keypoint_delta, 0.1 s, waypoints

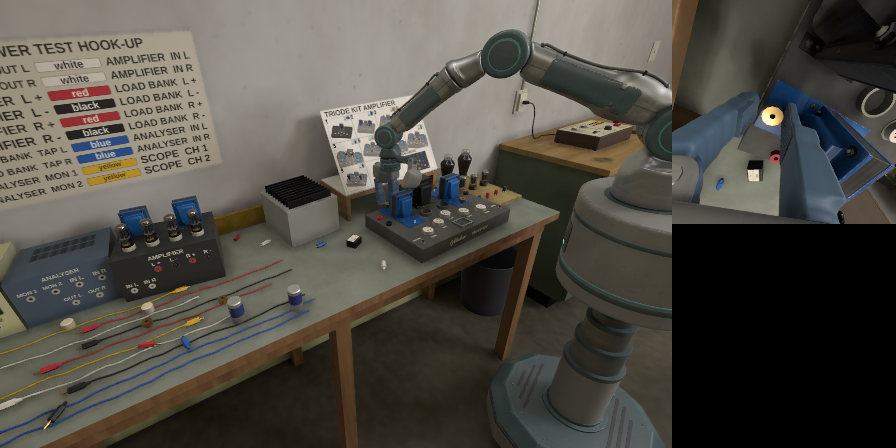R 162 533 1071, 4 100 -5, 70 -6 -71, 32. Base. Camera 589, -3 49 87, 100 7 0

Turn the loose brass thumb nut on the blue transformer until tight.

R501500502491500481521500542 B500499500
